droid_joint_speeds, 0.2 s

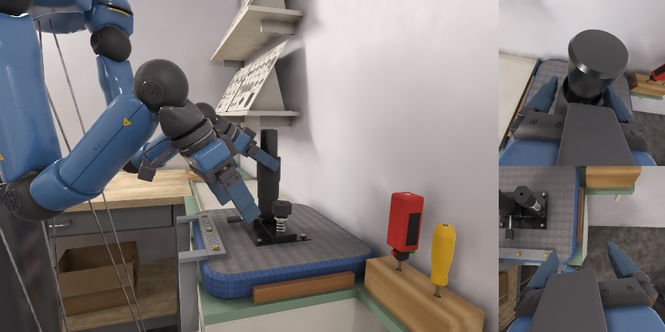R joints 19 2 129 22 -106 -33, 483 -265 219, 47 23 -85, 44 -90 0, 94. L joints -34 7 115 -38 -79 40, 568 53 241, 80 19 -56, 24 -97 0, 88. Torso joints 804. Base. Camera 491 -733 368, 3 98 -17, 100 -3 1

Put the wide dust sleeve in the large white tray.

[-0.01, 0.01, -0.02, -0.01, 0.00, 0.01, 0.00, -0.01, 0.00, -0.04, -0.04, 0.02, 0.01, 0.49, 0.000, 0.000, 0.000, 0.00]
